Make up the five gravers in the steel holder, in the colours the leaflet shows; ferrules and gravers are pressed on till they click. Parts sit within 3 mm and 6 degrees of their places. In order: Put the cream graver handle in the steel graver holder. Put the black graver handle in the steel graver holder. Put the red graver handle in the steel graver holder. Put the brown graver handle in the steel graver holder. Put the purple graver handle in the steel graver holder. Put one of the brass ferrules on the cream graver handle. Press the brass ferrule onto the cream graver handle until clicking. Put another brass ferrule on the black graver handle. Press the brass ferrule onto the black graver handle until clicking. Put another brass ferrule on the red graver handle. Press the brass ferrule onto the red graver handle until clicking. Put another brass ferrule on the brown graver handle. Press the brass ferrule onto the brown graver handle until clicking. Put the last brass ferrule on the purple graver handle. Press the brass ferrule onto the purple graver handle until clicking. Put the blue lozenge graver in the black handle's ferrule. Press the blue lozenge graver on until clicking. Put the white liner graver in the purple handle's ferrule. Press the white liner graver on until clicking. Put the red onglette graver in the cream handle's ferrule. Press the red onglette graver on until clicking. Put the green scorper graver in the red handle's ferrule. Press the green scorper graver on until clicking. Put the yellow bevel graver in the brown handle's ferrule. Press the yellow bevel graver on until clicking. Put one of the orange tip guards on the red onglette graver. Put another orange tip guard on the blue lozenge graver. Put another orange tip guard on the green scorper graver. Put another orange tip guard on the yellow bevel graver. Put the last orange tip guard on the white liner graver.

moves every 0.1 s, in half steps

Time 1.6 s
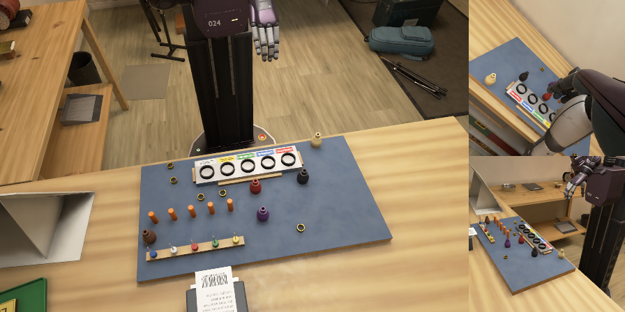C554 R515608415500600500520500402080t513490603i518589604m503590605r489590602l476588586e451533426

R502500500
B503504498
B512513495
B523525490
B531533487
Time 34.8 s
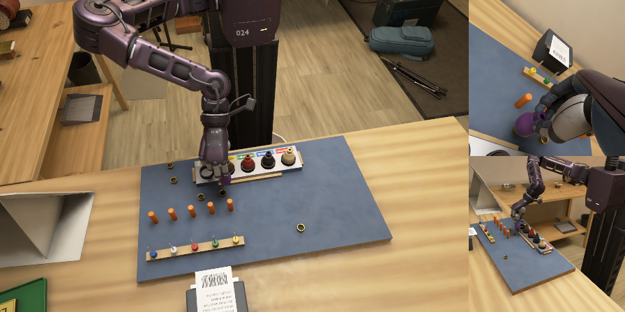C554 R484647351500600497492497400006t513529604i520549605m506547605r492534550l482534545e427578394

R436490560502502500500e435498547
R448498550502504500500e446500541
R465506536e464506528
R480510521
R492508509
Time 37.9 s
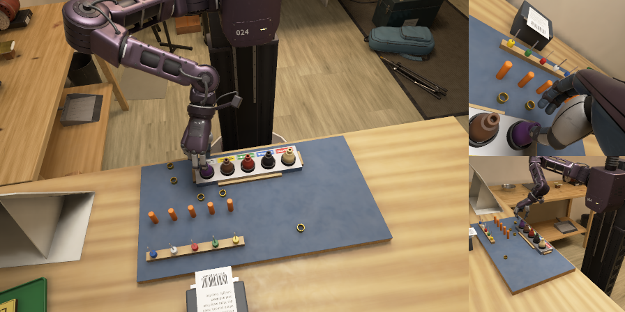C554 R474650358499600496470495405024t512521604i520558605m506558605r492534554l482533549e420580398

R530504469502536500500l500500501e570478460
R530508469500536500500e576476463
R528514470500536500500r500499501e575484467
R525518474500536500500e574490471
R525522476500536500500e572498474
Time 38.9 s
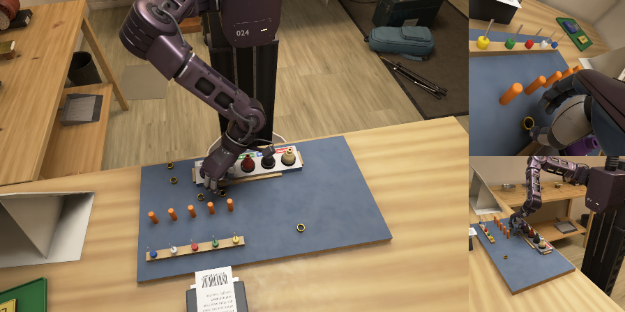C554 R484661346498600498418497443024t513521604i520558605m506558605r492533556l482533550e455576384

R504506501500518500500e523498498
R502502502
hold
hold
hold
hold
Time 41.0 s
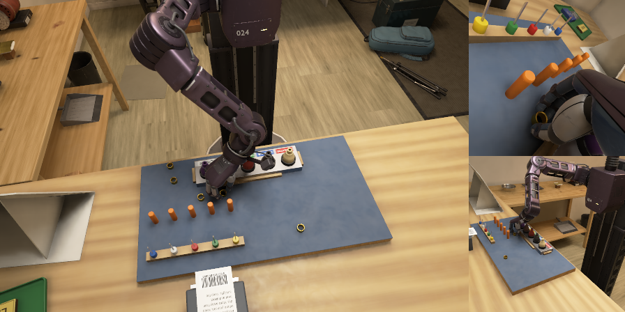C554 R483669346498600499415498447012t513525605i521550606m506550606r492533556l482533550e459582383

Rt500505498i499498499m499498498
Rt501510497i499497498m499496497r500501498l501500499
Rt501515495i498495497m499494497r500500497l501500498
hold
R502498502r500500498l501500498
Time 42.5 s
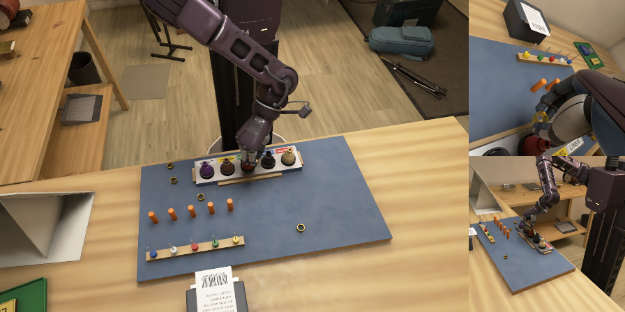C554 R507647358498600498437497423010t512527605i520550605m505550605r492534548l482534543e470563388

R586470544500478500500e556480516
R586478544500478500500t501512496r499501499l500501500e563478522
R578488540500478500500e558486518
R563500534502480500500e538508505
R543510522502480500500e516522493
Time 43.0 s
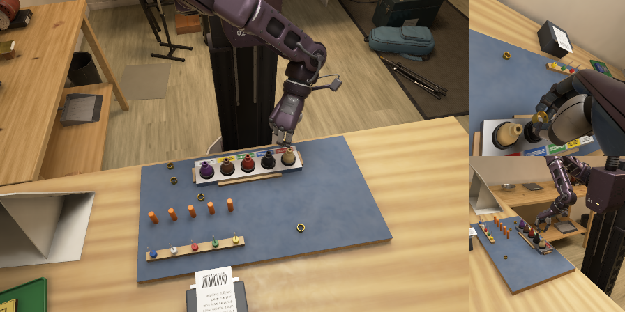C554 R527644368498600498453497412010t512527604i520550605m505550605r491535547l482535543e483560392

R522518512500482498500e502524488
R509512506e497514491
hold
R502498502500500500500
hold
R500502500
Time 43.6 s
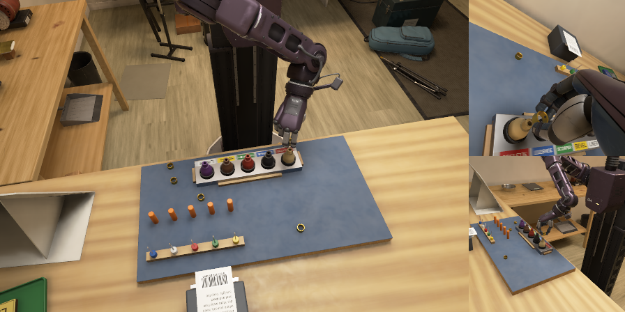C554 R528646369499600498458498409010t512527604i520550605m505550605r491535547l482535543e484563390

R498510500
R498520500
R500524500
R500522500e500524490
R500516502e497522491
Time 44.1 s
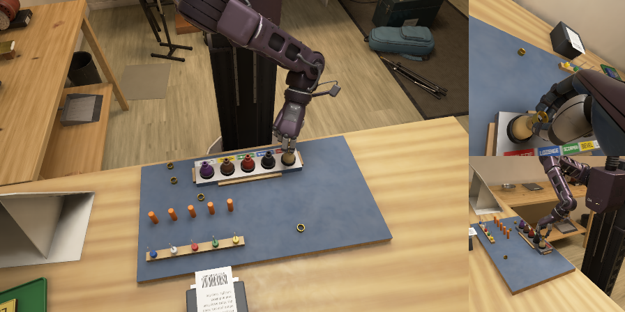C554 R528651368499600498458498409010t512527604i520550605m505550605r491535547l482535543e484567389

R500512502
hold
hold
hold
R502504502
R502508502
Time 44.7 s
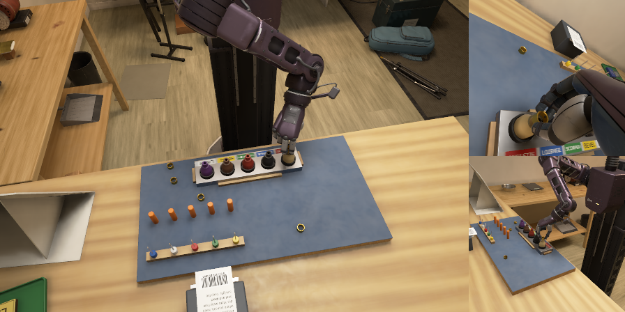C554 R528653368499600498458498409010t512527604i520550605m505550605r491535547l482535543e484569388

R502510502
R500508500e495514493
Re493514493
hold
R502498502
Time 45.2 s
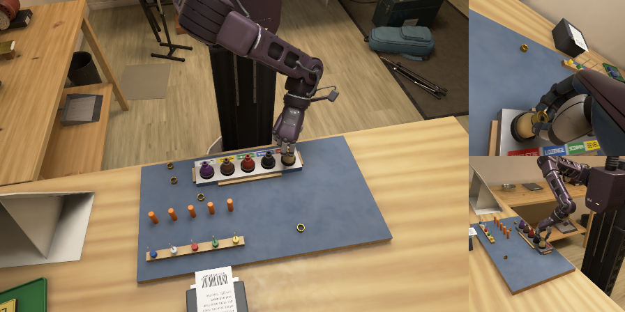C554 R528655368499600498458498409010t512527604i520550605m505550605r491535547l482535543e484572387

hold
hold
hold
Rt500506498i499496499m500497499
Rt501500500i500499500m500499500
R502496502t500498500i500502500m500502500
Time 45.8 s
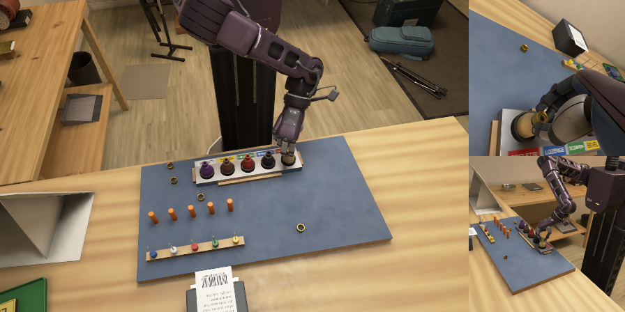C554 R528654368499600498458498409012t512526604i520550605m505550606r491535547l482535543e484572387

R502492502t500497500i500504500m500504500
R499484504e501484506
R499478506t500499500m500503500r500500501e502474511
R501484506r500499503l500499501
Rt500501500l500498504
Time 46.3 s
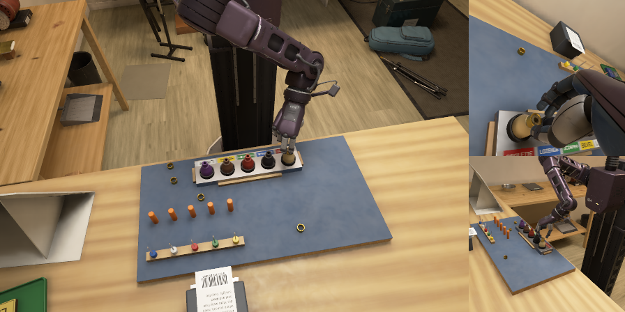C554 R528651369499600498458498409018t512523605i520554605m505554606r491535548l482535543e484568388

Rr500499506l500499503
Ri500501500
Rt500505500i500495500m500495500r500500505l501500504
hold
Rt500505500i500494500m500494500r500500501
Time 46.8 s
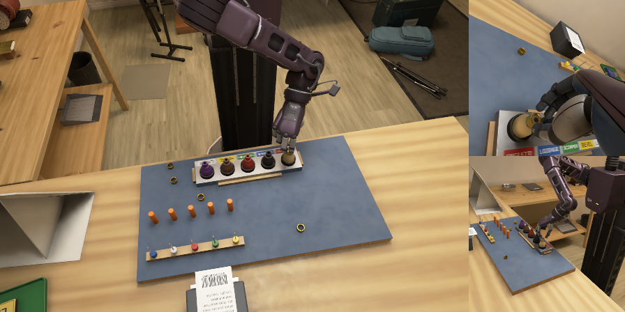C554 R528651369499600498458498409011t512527605i520551606m505551606r491534555l482533549e484568388

Rt500505500i500495500m500495500l500500501
Rt500501499i500499499m500499499
Rt500502499i500499499m500499499r500500499l500500499
Ri500499500m500499500l501500500
Rl500500499
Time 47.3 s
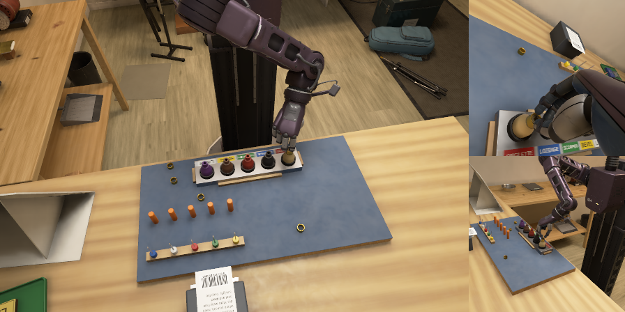C554 R528651369499600498458498409003t512531604i520547605m505547605r491534555l482533550e484568388

hold
R502500502
R502502502r500500499
R500506502
R500510502
R502516502
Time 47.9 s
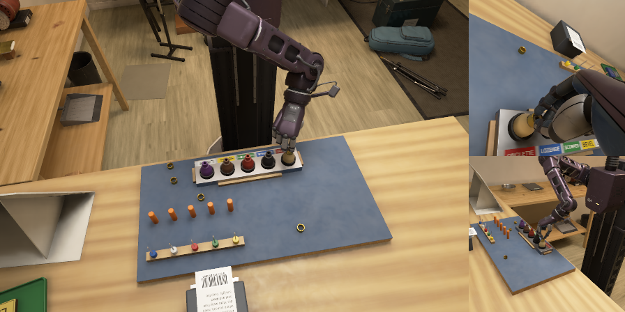C554 R528652369499600498458498409002t512531604i520546605m505546605r492534554l482533549e484568388

R502522502e501524492
R501526504e500528490
R501530504e503524492
hold
hold
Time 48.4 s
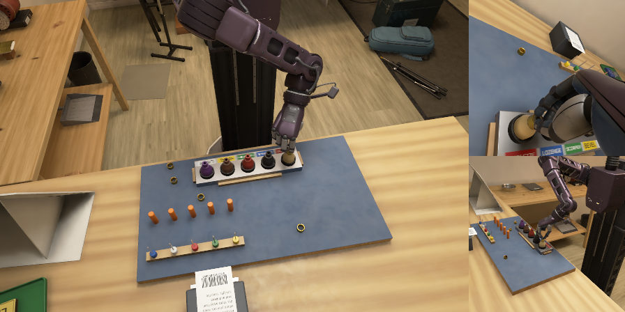C554 R528653368500600496458496409001t512531604i520544604m505545604r492534554l482533549e484571387

hold
R503514505t501499501i500503501m501502501
R503500505t501496501i501507501m501507502r500500501e503490505
R502492502t500491501i500511501m500511501l500500501e504480509
R502486502t500491501i500511501m500511501
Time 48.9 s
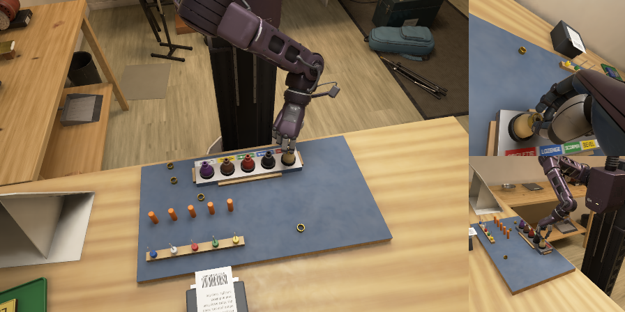C554 R528652369499600498458498409014t513526605i520553605m505553605r492534555l482533549e484568388

R500480498500496500500t500494500i500507500m500508500r500500501
R500480490500494500500t500497500m500503500e497480508
R502486466500494500500e495488503
R504494442500492500500e491504496
R506502422500490500500e486522487
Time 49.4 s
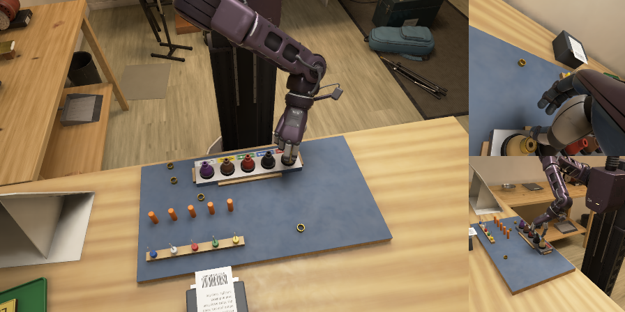C554 R529648360499600498464498407023t513521605i520557605m505558605r492533556l482533550e482566389

R506510410500490500500e487540481
R505518405498490500500
R505524405498490500500
R507526406498490500500e499570482
R508528408498490500500e501580484
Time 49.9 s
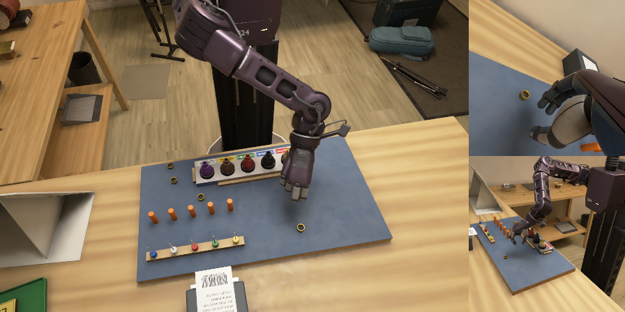C554 R530654335499600499472498404023t513521605i520557605m505558605r492533556l482533550e481579384

R506532422498492500500e506580489
R503532438498492500500e509568496
R502528458498492500500e506552499
R502522478496492499500
R503512492
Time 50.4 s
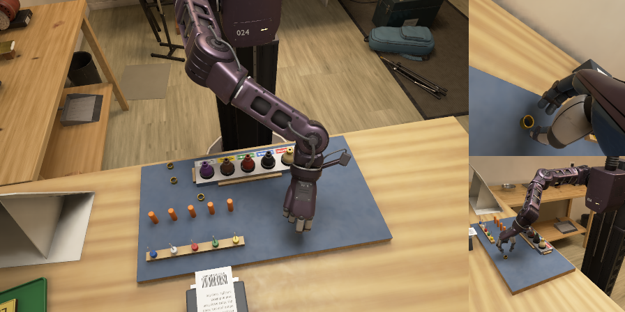C554 R530661322499600498479498402023t513521605i520557605m505558605r492533556l482533550e482594383

R502504498498498500500
R502500502
hold
R502502502
R500512498
R500524498
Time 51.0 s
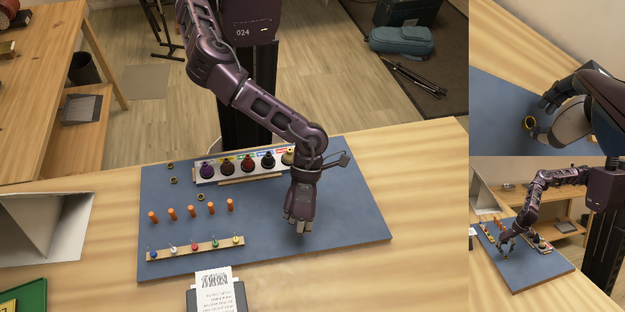C554 R531662321499600497479497402023t513521605i520557605m505558605r492533556l482533550e483596383

R500530498
R500530500
R500522502
R502514502
R502506502
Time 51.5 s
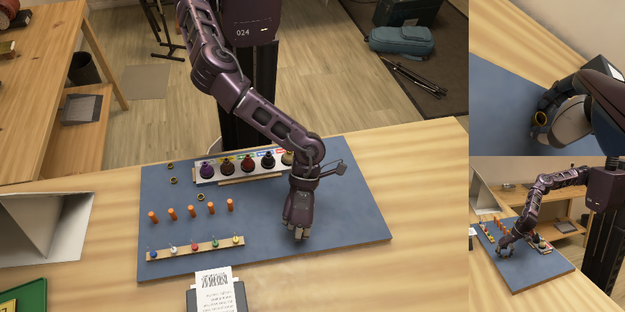C554 R531669321499600497479497402023t513521605i520557605m505558605r492533556l482533550e484601384

hold
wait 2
Rt500506500i500495500m500495500
hold
Rt500507500i500495500m500495500
Rt500506500i500495500m500495500
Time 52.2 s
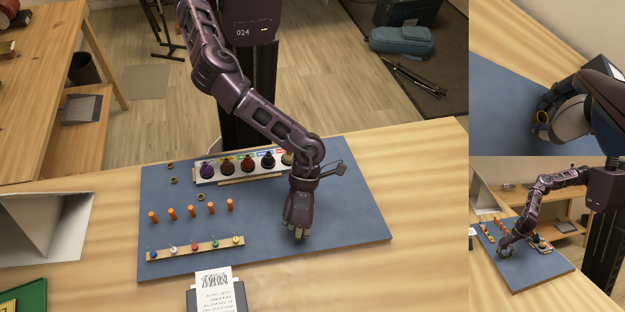C554 R531669321499600497479497402014t513526605i520553605m505553605r492533556l482533550e485601384

Rt500501500i500495500m500495500
Rt500504499i499499500m500499500
Rt501509497i499498498m500498498r500500499
Rt501514495i499496498m500496497r500500497l501500498
R500498502t501515495i499494498m500495497
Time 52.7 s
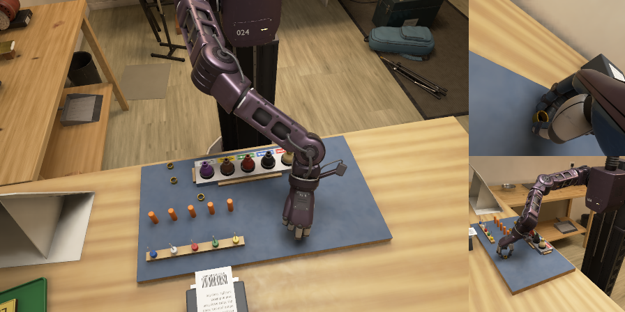C554 R531669321499600497479497402011t513528605i520552605m505552605r492534554l482533549e485601384

R499486504500498500500t501512496
R499470508500496500500m499494498r500500498l501500498
R494452521500494500500r500500498
R487440540500492500500e453436491
R478434563500492500500r500500498l500500498
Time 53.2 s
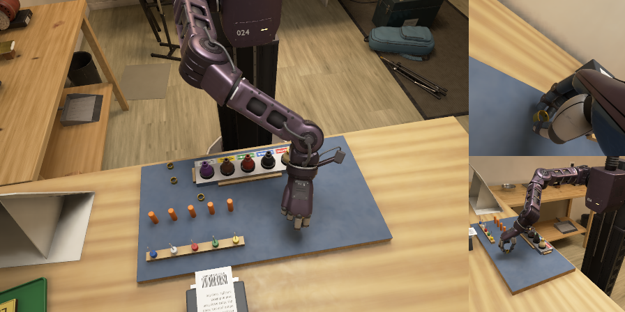C554 R529661325500600497484497401010t512529604i520552605m505552605r492533551l483533546e478592382

R471434582502492500500
R469440596502492500500
R465448601502492500500r500501498l500501498e439436511
R465458603502492500500e456428519
R465466603502492502500e464430522
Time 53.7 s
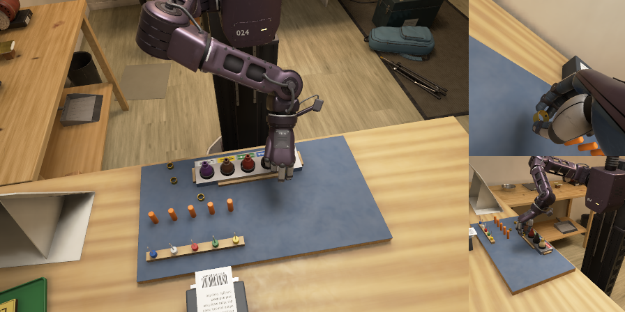C554 R520646349500600497491497400010t512529604i520552605m504552605r492534549l482534544e461574384

R469480596502492502500e478438522
R473494581502492500500i499493498r500501499l500501499e487456518
R482510556502494500500e492482509
R490518533502494500500
R498514514
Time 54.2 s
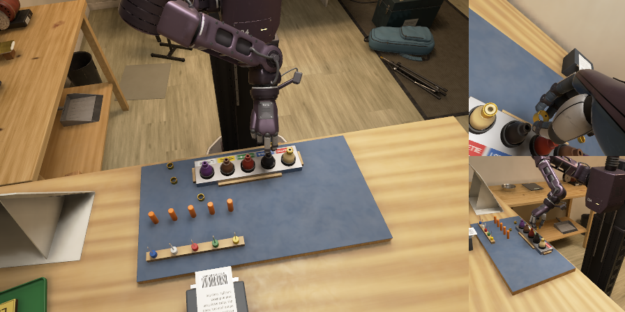C554 R514646366501600497498497400010t512529604i521551605m504552605r492535547l482535543e457566387

Rr499501499
R502500502502500502500
Rt501507498i498495498m501495498
hold
hold
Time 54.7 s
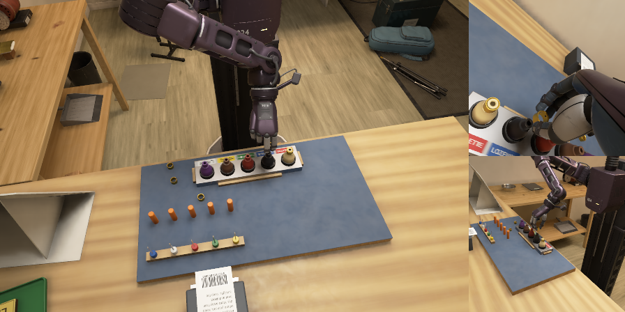C554 R514646367500600498498498400011t512527605i520551605m505551605r491536547l482535542e457566387

R502510500t501509498i499496499m500496499
R502520502
R504524503
R502522502
R502516502t501510497i499495498m499495497
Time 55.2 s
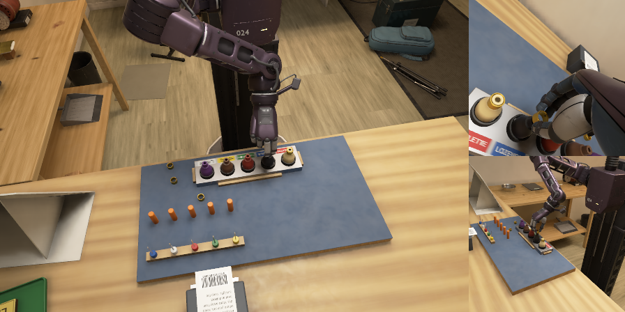C554 R514651367500600498498498400011t512528605i520552605m506552606r491536547l482535542e458569386

R502512502
hold
hold
Rt501511497
Ri500494499
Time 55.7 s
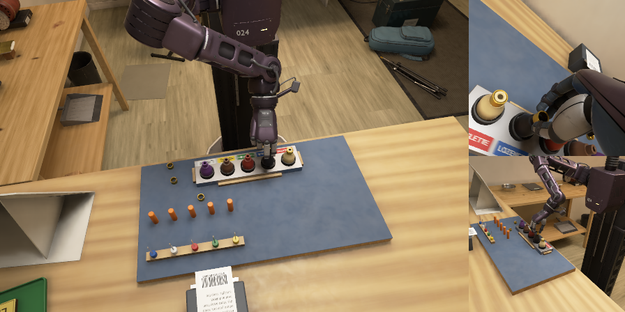C554 R514652367500600498498498400011t512528605i520551605m505551605r491536547l482535542e459571385

R502500502
R502504502t501511496i499494498
R502508502m500495498
R502510500
R502508500
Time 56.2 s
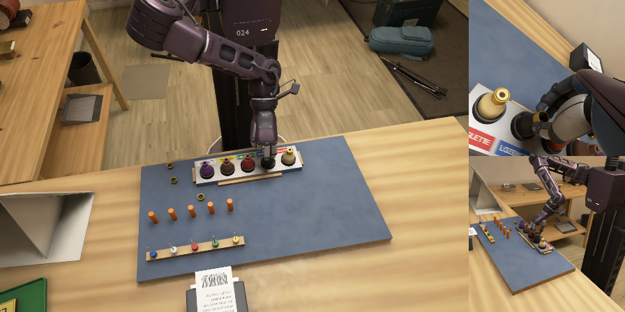C554 R514654367500600498498498400010t512528604i520551605m505551605r491536547l482535542e459572385

hold
R502500502
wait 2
R502498502t500506498i500497499m500497499
R502496502t500500501i500499500m500499500
Rt500498500i500502500m500502500
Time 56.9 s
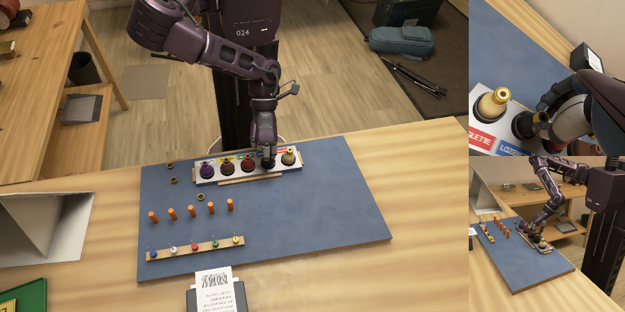C554 R514654367500600498498498400012t512527605i520551605m505552605r491536547l482535542e459572385

R502494502t500498500i500503500m500503500
R500484502
R497478504e495480507
R497484504t501499500r500498502l500499501e497484506
Rr500498505l500498504
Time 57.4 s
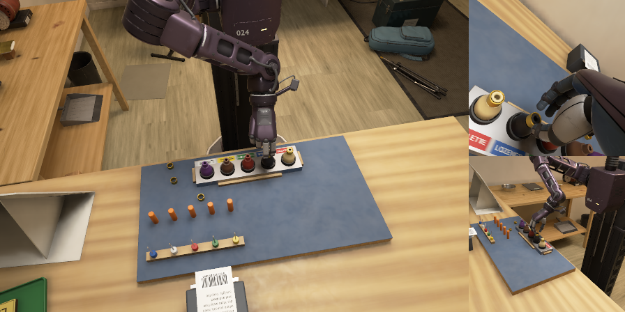C554 R513651367500600498498498400017t512525605i520554605m505554605r491535547l482535543e458569386

Rr500499504l500499503
Rt500499500r500501504l501499505
Rt500506500i500496500m501496500r500500505l501499505
R504498503t500506500
R506498503i500495500m500496500
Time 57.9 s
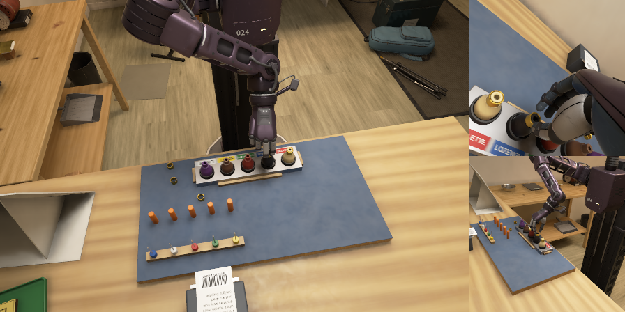C554 R514651367500600498498498400011t513528605i520551605m506552605r491534555l482532550e458569386

Rt500504500i500495500m500495500
R504500503t500502499i499500500m499500500
R502502502t500502499i499500500m500499500r500500499l500501499
R502504502i500499500r501500500
R502506502t500501500i500498500r500500499
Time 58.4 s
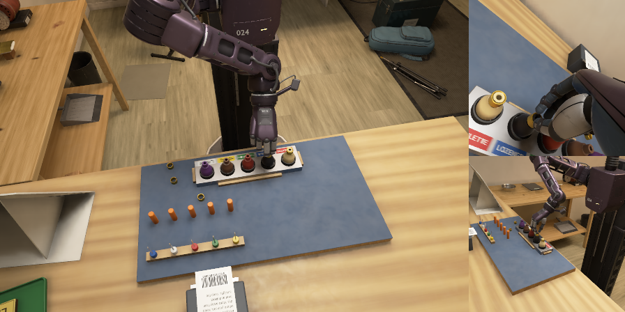C554 R514651367500600498498498400004t513532604i520549605m505549605r492534555l482533550e459570386

R502508502m500499500
R502514502
R502522502
R500526502500500500500l500500499
R499530504
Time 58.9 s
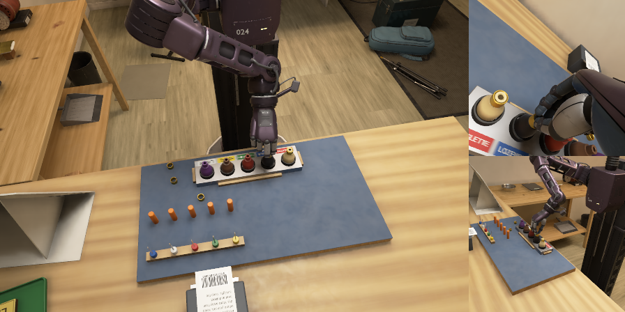C554 R514652367500600496498496400001t513533604i519546605m505547604r491534555l482533549e459571385

R499530504
hold
hold
R499514504t500499500i500502501m500502501
R499500504t500495501i501506501m500505501l501500501
R500492502t500490501i501509501m500508501r500500501e499484506
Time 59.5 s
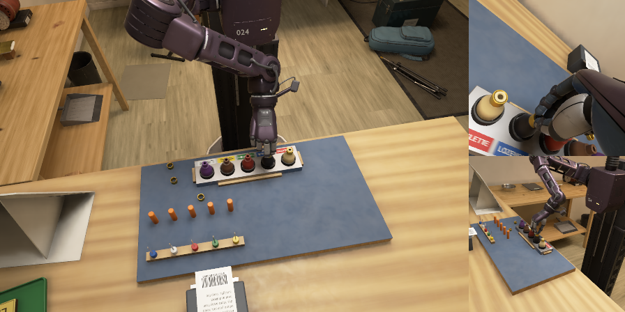C554 R514652367500600497498497400004t513532604i519547605m505549605r491534554l482533549e458571385

R500486502502502500500t500489500i500510500m500509500l500500501
R500478502500506500500i500507500m500506500
R492474499500512500500
R470476484500518500500t500499500i500501500
R448482472500524500500
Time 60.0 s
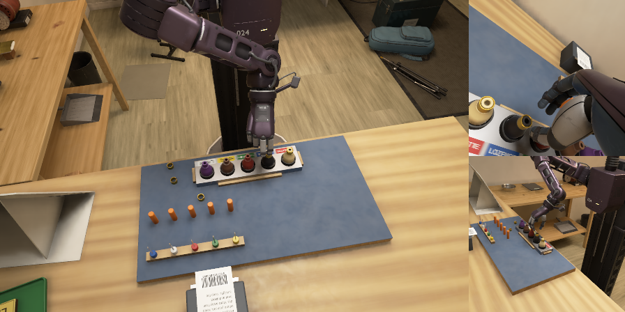C554 R511647366500600497490497401024t513521604i520558605m505558605r491534555l482533550e456567387

R426494462500526500500
R410504455500526502500e437502513
R405514452500524502500e439508513
R407522453500524500500e443516512
R410530455500524500500
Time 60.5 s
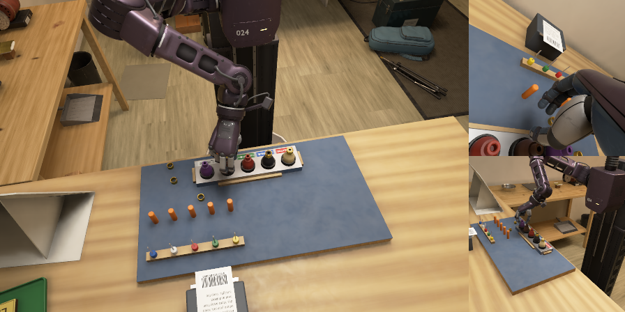C554 R488649354500600498468498405023t513521604i520557605m505558605r491534555l482533550e440569390

R412536456500526502500
R426538462500526502500
R442540471498526502500
R464536483498524500500
R483528493500520500500e510516492
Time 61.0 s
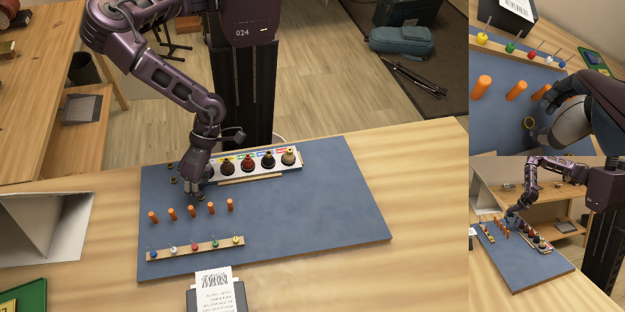C554 R470659345499600498447498415023t513521604i520557605m505558605r491534555l482533550e433577391

R494514499500512502500
R500504500
hold
hold
R500512500
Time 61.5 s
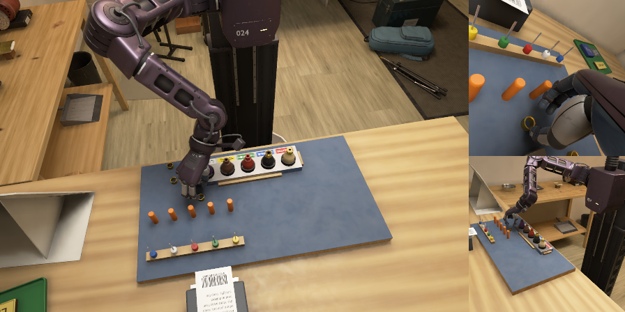C554 R469661344498600498443497418023t513521604i520557605m505558605r491534555l482533550e435578390

R498524498
R498530498
R500530500
R502522502e494530497
R504514503e486526501
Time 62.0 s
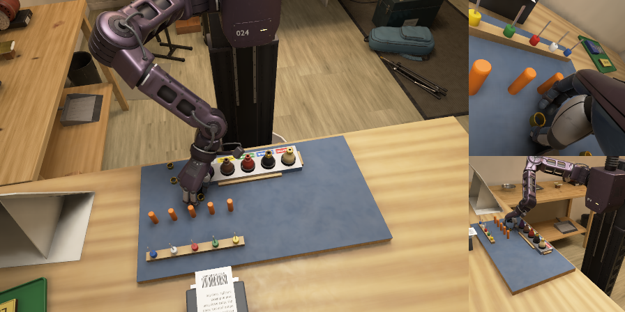C554 R469668344498600498443497418023t513521604i520557605m505558605r491534555l482533550e435584388

hold
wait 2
R502500502
hold
Rt500505500i500495500m500496500
hold
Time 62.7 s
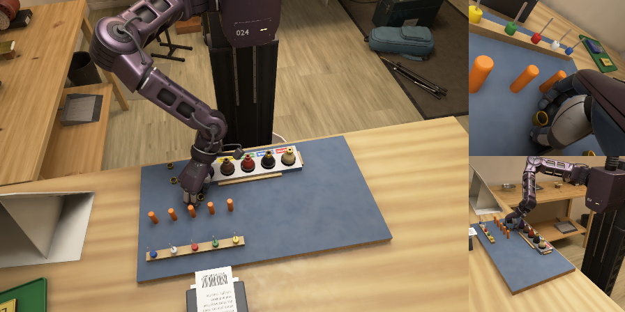C554 R469669344498600498443497418022t513522604i520556605m505557605r491534555l482533550e434586388

Ri500495500m500496500
Rt500504500i500495500m500496500
Rt500504500i500495500m500496500
Rt500503500i500499500m500496500
Rt500500499m500495500
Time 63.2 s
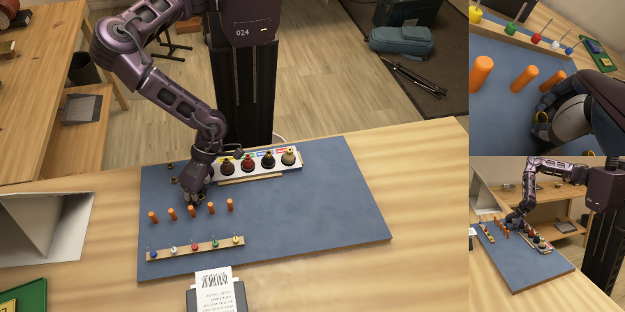C554 R469669344498600498443497418013t513525605i520551606m505551605r491534555l482533550e434586388

Rt500504499i499497499m500499500
Rt501509497i499494498m500498498r500500499l501500499
Rt501511497i499494498m500498498r500500497l501500498
R502494500
R502482500m500497499l500500498
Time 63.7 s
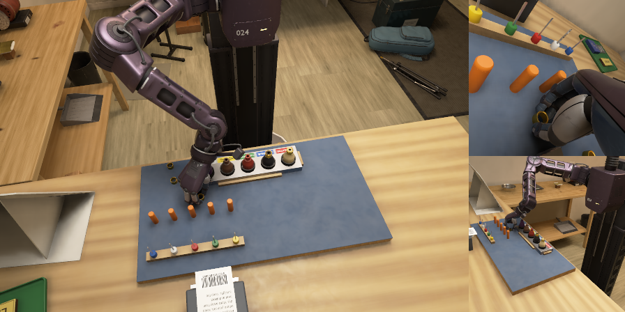C554 R469669344498600498443497418011t512526604i520550605m505550605r491534553l482533548e434586388

R507466505500496500500r500500498l500500498
R516452511500490500500r500500498
R531446522500486500500i499494498m500496498r500500498l501501498
R549444535500484500500t501510497r500500498e507462505
R563448544500484500500t501511497r500500498l500500498e522460500
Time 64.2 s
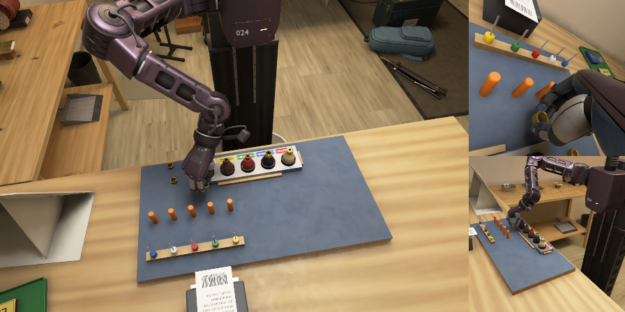C554 R475657348499600498450497413011t512526604i520550605m505550605r492534550l482534545e433578390

R571452547500484500500t502512497i499493498r500501498l500500498e531460497
R573456548500484500500t502513497m499495498r500501498e549450497
R572460550500482500500l500501499e563436501
R569468547500484500500r500501499e562442503
R562476542502484500500e551464501
